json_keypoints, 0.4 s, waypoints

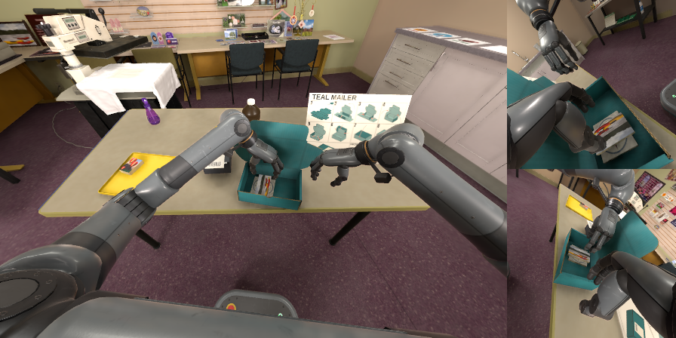R 490 -192 871, 1 0 -100, 46 89 0, 42, tips 17 18 123, 26 76 124, 6 76 125, -15 76 121. L 533 5 830, 1 -2 -100, 9 100 -2, 61, tips 16 -8 124, 27 -85 125, 6 -85 125, -13 -40 66. Base. Head 6 49. Camera 128 7 1309, 66 6 -75, 10 -100 0
{"right": {"points": [489.4, -192.4, 990.7, 475.7, -219.4, 870.5, 504.4, -164.7, 870.8], "thumb": [16.8, 17.8, 123.0], "index": [26.2, 76.0, 124.4], "middle": [5.6, 76.0, 124.9], "ring": [-15.2, 76.1, 121.2]}, "left": {"points": [532.0, 7.2, 949.5, 536.4, 45.6, 828.9, 528.8, -35.0, 830.2], "thumb": [16.4, -7.8, 123.7], "index": [27.1, -85.3, 124.7], "middle": [5.6, -85.2, 124.7], "ring": [-13.1, -40.3, 65.6]}, "base": [0.0, 0.0, 0.000], "head": [0.097, 0.850]}

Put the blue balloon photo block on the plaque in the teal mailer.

{"right": {"points": [489.5, -192.2, 990.6, 475.8, -219.4, 870.5, 504.5, -164.4, 870.8], "thumb": [16.8, 17.4, 123.0], "index": [26.1, 76.3, 124.3], "middle": [5.6, 75.9, 124.9], "ring": [-15.3, 75.7, 121.3]}, "left": {"points": [531.6, 7.2, 994.9, 536.7, 54.1, 874.1, 527.4, -43.7, 875.7], "thumb": [16.4, 3.2, 123.7], "index": [28.1, -96.3, 124.7], "middle": [5.6, -97.2, 124.7], "ring": [-13.2, -40.2, 66.8]}, "head": [0.095, 0.849]}
